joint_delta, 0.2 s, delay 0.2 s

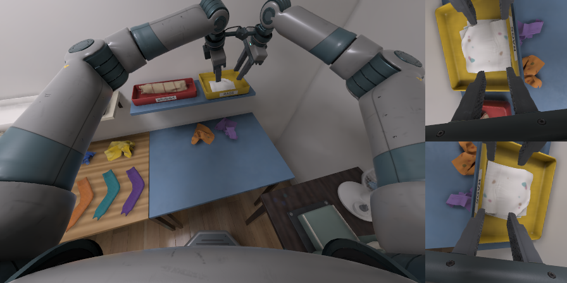R joints 93 28 -78 75 85 -78 -59, 807 -124 471, 35 27 -90, 88 23 41, 39. L joints 95 10 -80 76 69 -87 -14, 782 -23 475, 44 -7 -90, -88 -22 -42, 36. Torso joints 865. Base. Head 0 52. Camera 135 -1 803, 62 0 -79, 0 -100 0

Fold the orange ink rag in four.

R492576505629556455560500 L485553519647556454597497 T503 B500500500 E500500
